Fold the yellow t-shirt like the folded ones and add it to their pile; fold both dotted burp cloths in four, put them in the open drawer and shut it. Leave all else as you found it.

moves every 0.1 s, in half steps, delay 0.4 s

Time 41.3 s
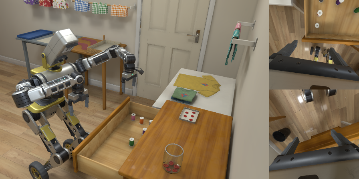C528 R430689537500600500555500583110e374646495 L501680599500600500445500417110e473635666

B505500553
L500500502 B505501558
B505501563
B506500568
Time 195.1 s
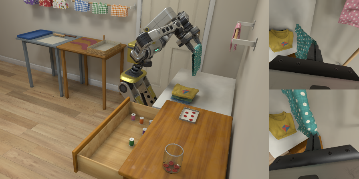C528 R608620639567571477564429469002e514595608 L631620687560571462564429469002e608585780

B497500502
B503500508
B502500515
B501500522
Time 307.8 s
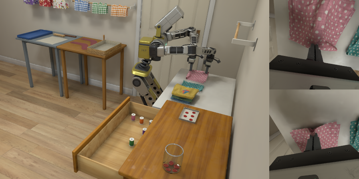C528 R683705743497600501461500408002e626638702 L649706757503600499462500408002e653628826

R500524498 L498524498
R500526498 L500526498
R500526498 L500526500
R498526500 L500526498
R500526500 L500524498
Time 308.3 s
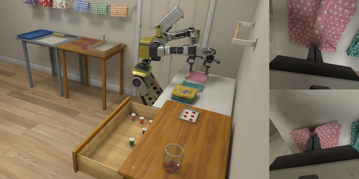C528 R683708743497600501461500408002e626640703 L649709757504600499461500408002e653630825

R500524498 L500522498
R500520498 L500520500
R500514498 L500514500
R500510500 L500510500
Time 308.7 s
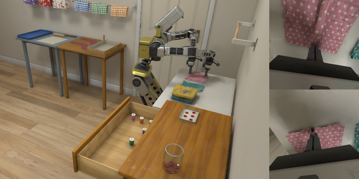C528 R683714743497600501461500408002e626643703 L649714757504600499461500408002e654633824

R500506500
L500502500
hold
hold
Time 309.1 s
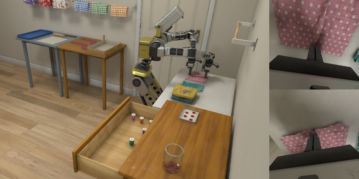C528 R683718743497600501461500408002e626645703 L649718757504600498461500408002e654635823

hold
hold
R500502500 L500502500
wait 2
L500502500
R500502500
R500504500 L500502500
L500502500
hold
L500502500
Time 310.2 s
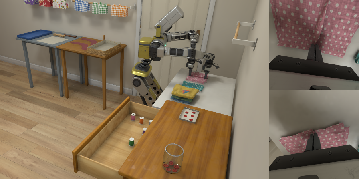C528 R683718743497600501461500408002e626645703 L649718757504600498461500408002e654635823

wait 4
L500502500
hold
hold
L502502500
hold
L500502500
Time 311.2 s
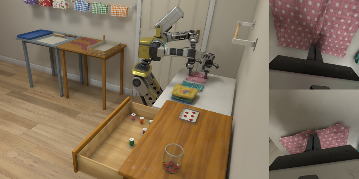C528 R683718743497600501461500408002e626646703 L649719756504600499461500408002e654635823

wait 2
R498502500500498500510 L500502500500500500510
hold
R500502500
hold
R500502500500500502505 L500502500500500500505
hold
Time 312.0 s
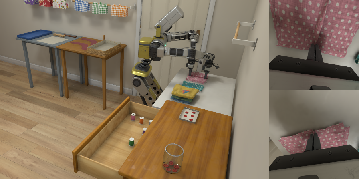C528 R682718743497600501462500407012e626646703 L649719756504600499461500408012e655636823

R500502500500502500505 L500502500500500500505
hold
R502504500500500500505 L500502500500500500505
hold
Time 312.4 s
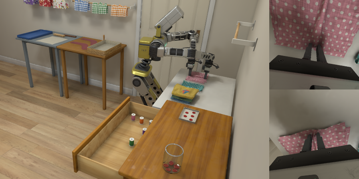C528 R683719743496600502462500407017e626646703 L649719756504600499461500408017e655636823

R500502500500500500505 L500502502500500500505
hold
R500504498500500500505 L502502500500500500505
hold
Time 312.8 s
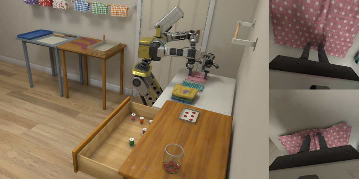C528 R683719743496600501462500408027e626646704 L649719756504600499461500408027e655636823

R500504500500500500505 L500502500500500500505
hold
R500502500500500500505 L500502500500500500505
hold
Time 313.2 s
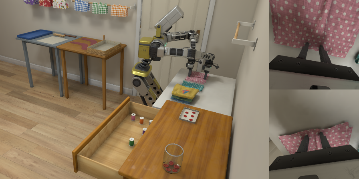C528 R683719743497600501462500408037e626646703 L649719756504600499461500408036e655636823

R500504498500500500505 L502502500500500500506
hold
R500504500500500500505 L500502500500500500505
hold
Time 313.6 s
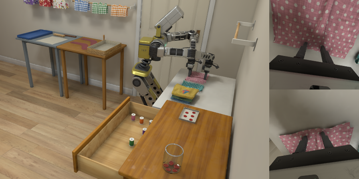C528 R683719743497600501462500408047e626646704 L649719756504600499461500408046e655636823

hold
hold
hold
hold
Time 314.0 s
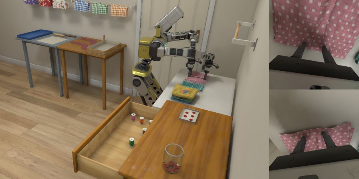C528 R683719743497600501462500408056e626646704 L649719756504600499461500408056e655636823

R500498498 L500496500
R502492498 L500490500
R502482500 L502482500
R500476500502500500500 L500476500
R500474500 L500474500
R502474500 L500474500
R500480500 L500480500500498502500
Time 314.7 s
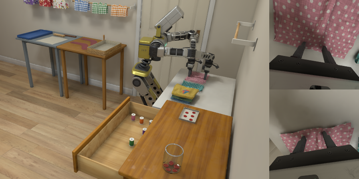C528 R683718742497600501462500408056e626645703 L649718756504600499461500408057e654635823

R500488500 L500488500
L502494500
hold
R500500500
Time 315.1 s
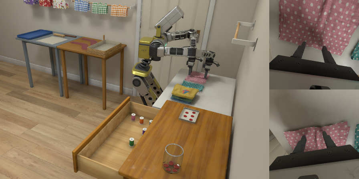C528 R683712743497600502462500408056e626642702 L649712757504600499461500408057e654632825

hold
R500500500500500502500 L500502500
R496504499 L500506500500502498500
R491510498500500502500 L502510498
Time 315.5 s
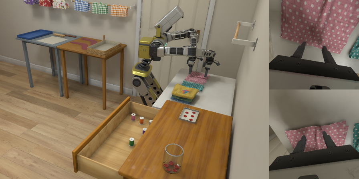C528 R683711743497600502462500408056e626641702 L649711756503600499462500408057e654632825

R491516496501502504500 L503514497499502496500
R489518494 L505518497499502494500
R487518495503502503500 L503520497
R487518495503502505500 L503518497497502497500
R489514498 L503514497497500497500
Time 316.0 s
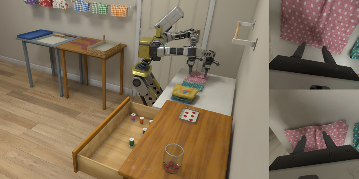C528 R681713742495600502461500408056e626642701 L649713756505600498461500408057e654632824

R493508497 L502510498499500496500
R498504498
hold
L500500502
